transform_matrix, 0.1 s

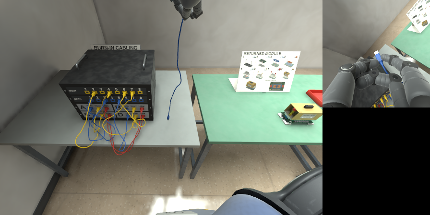R 687 -240 1456, 77 -30 -56, -63 -47 -62, 0, tips 0 -5 169, 15 21 178, -15 -25 119. Base. Head -14 46. Camera 141 -29 1570, 67 -16 -73, -24 -97 0
matrix: 0.074 -0.630 0.773 0.687 -0.833 -0.465 -0.299 -0.240 0.548 -0.622 -0.559 1.456; gripper: 0.000; thumb: 0.000 -0.005 0.169; index: 0.015 0.021 0.178; middle: -0.015 -0.025 0.119
base: 0.000 0.000 0.000
head: -0.240 0.806

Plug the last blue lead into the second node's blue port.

matrix: 0.072 -0.628 0.775 0.681 -0.832 -0.467 -0.301 -0.236 0.550 -0.623 -0.556 1.460; thumb: 0.000 0.010 0.159; index: 0.015 -0.001 0.170
base: -0.038 0.020 -0.001
head: -0.238 0.806
